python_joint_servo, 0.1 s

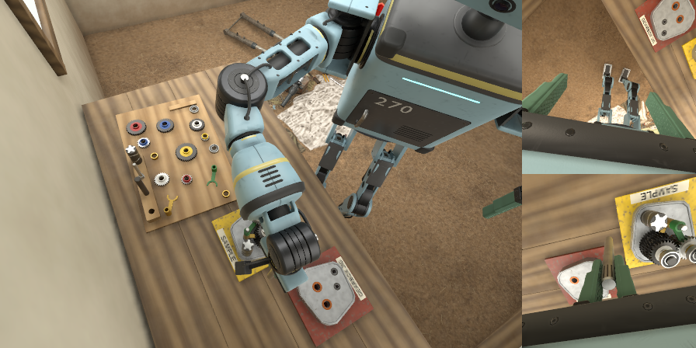R joints 112 30 -100 75 -86 82 86, 584 -201 950, 0 0 -100, -67 -75 0, 17. L joints 120 40 -66 113 110 -114 79, 395 177 1181, 0 0 -100, 0 -100 0, 110. Torso joints 459. Base. Camera 724 -252 1624, -47 -9 -88, -34 93 9
right.servo_j([1.950, 0.529, -1.746, 1.316, -1.500, 1.425, 1.510])
right.gripper.move(0.017)
left.servo_j([2.088, 0.691, -1.158, 1.964, 1.917, -1.991, 1.378])
left.gripper.move(0.110)
torso.move(0.459)
base.move(0.000, 0.000, 0.000)

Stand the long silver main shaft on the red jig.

right.servo_j([1.951, 0.419, -1.745, 1.281, -1.492, 1.423, 1.583])
right.gripper.move(0.000)
left.servo_j([2.088, 0.692, -1.157, 1.966, 1.917, -1.990, 1.378])
